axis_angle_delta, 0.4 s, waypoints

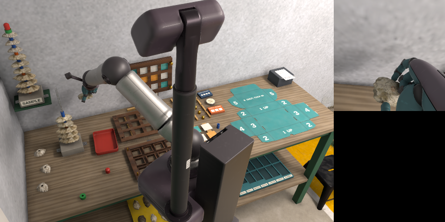R 772 29 217, 22 25 -94, 76 -65 1, 29, tips 16 17 108, 16 77 109, 6 45 64, -10 42 57, -22 42 52. Base. Camera -425 540 1152, 57 -52 -64, -67 -74 1

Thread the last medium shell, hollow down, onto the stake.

position: -2.5 4.1 11.4; rotation: 0.24 -0.07 0.97 2.9; gripper: 1.4; thumb: 0.0 1.1 -0.3; index: 0.1 -1.0 -0.3; middle: 0.0 0.0 0.0; ring: 0.0 0.0 0.0; little: 0.0 0.0 0.0
